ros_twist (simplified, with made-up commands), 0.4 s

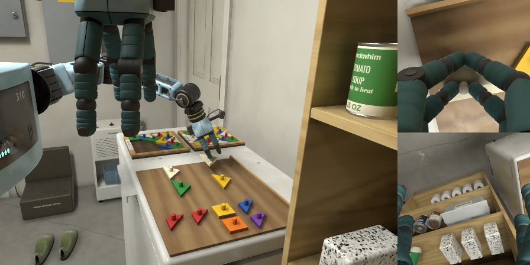R 406 -267 399, 0 0 -100, 0 100 0, 112, tips 19 -66 131, 19 66 131, -19 66 131, -19 -66 131. L 563 388 72, 42 4 -91, 11 -99 0, 0, tips 19 8 131, 19 -5 131, -19 -12 131, -19 12 131. Base. Camera 474 -575 473, 4 95 -32, 100 -3 2

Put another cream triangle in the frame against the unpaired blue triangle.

right_twist: {linear: {x: 0.000, y: 0.000, z: 0.000}, angular: {x: 0.00, y: 0.00, z: 0.00}}
right_gripper: {position: 0.112}
right_thumb: {thumb_x: 0.000, thumb_y: 0.000, thumb_z: 0.000}
right_index: {index_x: 0.000, index_y: 0.000, index_z: 0.000}
right_middle: {middle_x: 0.000, middle_y: 0.000, middle_z: 0.000}
right_ring: {ring_x: 0.000, ring_y: 0.000, ring_z: 0.000}
left_twist: {linear: {x: -0.002, y: 0.000, z: 0.006}, angular: {x: 0.00, y: 0.00, z: 0.02}}
left_gripper: {position: 0.000}
left_thumb: {thumb_x: 0.000, thumb_y: 0.000, thumb_z: 0.000}
left_index: {index_x: 0.000, index_y: 0.000, index_z: 0.000}
left_middle: {middle_x: 0.000, middle_y: 0.000, middle_z: 0.000}
left_ring: {ring_x: 0.000, ring_y: 0.000, ring_z: 0.000}
cmd_vel: {linear: {x: 0.000, y: 0.000}, angular: {z: 0.000}}
